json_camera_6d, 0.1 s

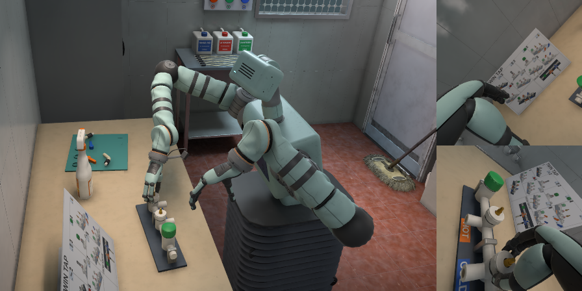R -213 166 1440, -7 85 51, -38 45 -81, 29, tips 12 19 104, 21 61 105, 5 60 105. L -12 133 1052, -7 86 51, 96 -8 28, 81, tips 13 10 103, 18 -89 104, 3 -90 105. Base. Camera 973, 8 -86 -50
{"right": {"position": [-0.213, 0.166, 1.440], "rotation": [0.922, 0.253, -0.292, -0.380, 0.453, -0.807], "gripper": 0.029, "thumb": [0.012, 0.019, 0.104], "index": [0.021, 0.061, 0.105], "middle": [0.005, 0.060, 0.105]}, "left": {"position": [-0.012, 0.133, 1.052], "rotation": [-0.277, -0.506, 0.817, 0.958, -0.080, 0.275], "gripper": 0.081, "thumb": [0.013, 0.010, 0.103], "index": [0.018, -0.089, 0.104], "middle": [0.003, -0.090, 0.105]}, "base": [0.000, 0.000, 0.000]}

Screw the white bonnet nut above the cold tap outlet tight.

{"right": {"position": [-0.213, 0.166, 1.439], "rotation": [0.696, 0.413, -0.588, -0.714, 0.309, -0.629], "gripper": 0.015, "thumb": [0.014, 0.034, 0.100], "index": [0.019, 0.052, 0.103], "middle": [0.005, 0.053, 0.103]}, "left": {"position": [-0.012, 0.133, 1.052], "rotation": [-0.277, -0.505, 0.818, 0.958, -0.079, 0.276], "gripper": 0.081, "thumb": [0.013, 0.010, 0.103], "index": [0.018, -0.089, 0.104], "middle": [0.003, -0.090, 0.105]}, "base": [0.000, 0.000, 0.000]}
